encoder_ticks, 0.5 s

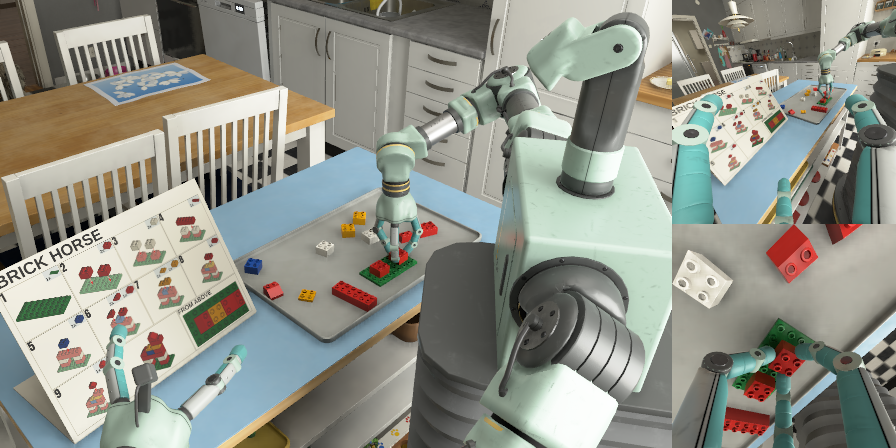R joints 14 90 -40 121 -122 83 37, 278 -452 858, -9 6 -99, -87 48 11, 29, tips 0 -20 144, 21 11 146, -22 11 146. L joints 33 39 2 93 -96 109 -154, 487 232 1116, 11 -98 -14, -91 -16 38, 142, tips 0 82 147, 71 -41 147, -71 -41 147. Torso joints 398. Base. Camera 203 729 1676, 15 -83 -54, -98 -19 1
2202,3069,1594,3419,658,2989,2467,29,0,-20,144,21,11,146,-22,11,146,2426,2489,2076,3108,952,3285,290,142,0,82,147,71,-41,147,-71,-41,147,398,0,0,2048

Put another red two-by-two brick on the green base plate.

2198,3056,1590,3410,648,2986,2466,13,0,-16,143,8,5,141,-9,5,141,2427,2489,2075,3107,951,3285,290,142,0,82,147,71,-41,147,-71,-41,147,398,0,0,2048
